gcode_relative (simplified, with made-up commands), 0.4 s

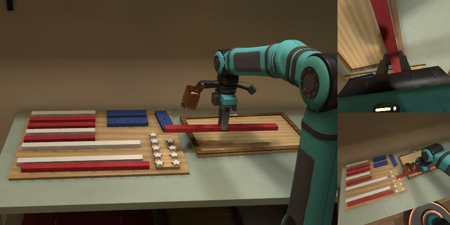R 542 236 108, 0 0 -100, -94 -34 0, 27. Camera -910 201 823, 89 14 -43, 17 -98 5

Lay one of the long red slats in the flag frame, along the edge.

G91 G1 X27.6 Y-80.8 Z-18.1 A0.2 B-0.5 C0.5 S19.5
